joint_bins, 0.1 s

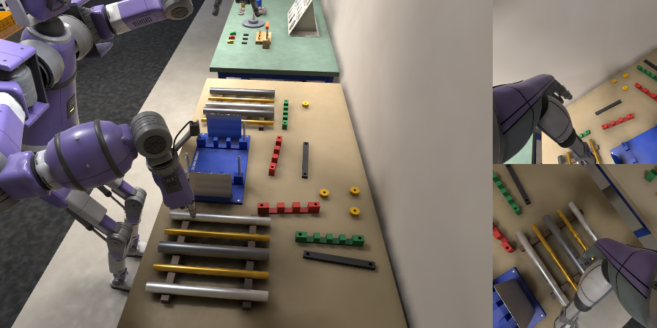R joints 101 70 -71 99 86 -89 97, 485 -313 205, -13 60 -79, 37 -70 -61, 72, tips 15 -12 123, 15 105 124, 6 44 74, -10 40 66. L joints 123 19 -45 79 53 -115 40, 573 101 496, 0 0 -100, -100 0 0, 72, tips 15 12 123, 15 -106 124, 6 -44 74, -10 -40 66. Torso joints 444. Base. Camera 677 -820 784, -6 73 -68, 100 8 0

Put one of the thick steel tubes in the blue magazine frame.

140 118 110 122 124 123 140 191 128 128 128 128 128 128 128 128 128 128 128 128 128 128 128 128 128 128 128 191 128 128 128 128 128 128 128 128 128 128 128 128 128 128 128 128
